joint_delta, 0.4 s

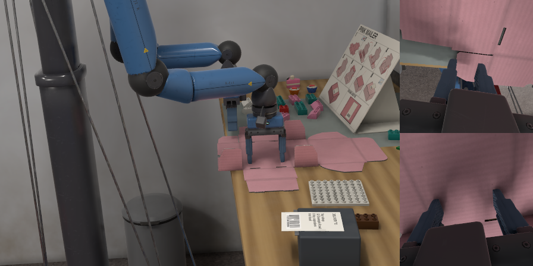R joints -22 3 84 0 -87 -65, 423 -75 15, 0 0 -100, 100 -4 0, 78. L joints -11 -13 105 6 -91 9, 349 140 42, 0 -10 -100, -5 -99 10, 30. Torso joints 788. Base. Camera 244 -1560 611, 0 95 -33, 100 -2 -6

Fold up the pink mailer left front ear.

R499500485501513498501 L498494453499551497500 B500500500
